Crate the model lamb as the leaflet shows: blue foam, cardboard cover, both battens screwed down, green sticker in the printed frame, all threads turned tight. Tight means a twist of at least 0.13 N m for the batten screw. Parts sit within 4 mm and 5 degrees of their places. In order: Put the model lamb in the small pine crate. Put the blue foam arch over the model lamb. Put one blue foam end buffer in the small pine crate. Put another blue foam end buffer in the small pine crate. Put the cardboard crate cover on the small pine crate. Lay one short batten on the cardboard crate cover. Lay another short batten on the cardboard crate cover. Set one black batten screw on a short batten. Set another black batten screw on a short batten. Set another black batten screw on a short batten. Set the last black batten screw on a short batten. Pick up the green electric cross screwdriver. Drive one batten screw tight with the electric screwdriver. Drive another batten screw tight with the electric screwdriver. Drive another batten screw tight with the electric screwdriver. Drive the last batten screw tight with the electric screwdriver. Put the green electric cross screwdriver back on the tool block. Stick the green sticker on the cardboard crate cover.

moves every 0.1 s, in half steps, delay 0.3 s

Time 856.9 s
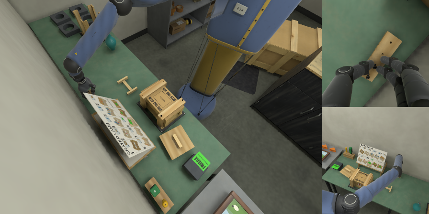C565 R383749395500600500468500405010t500485677i515523678m485513678e459614462

Rm500498498
R504492501m500498498
R504478501
R504462501t500501499m500499498
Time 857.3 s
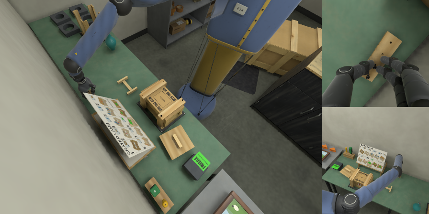C565 R383749395500600500468500405009t500486677i515523678m485512678e459614462

R503454503
R506458503
R504474504
hold
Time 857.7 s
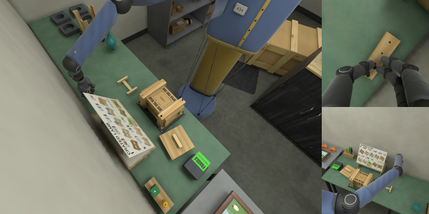C565 R383746395500600500468500405008t500486676i515523678m485512677e458612463

hold
hold
R504472501
R510446501501496501500
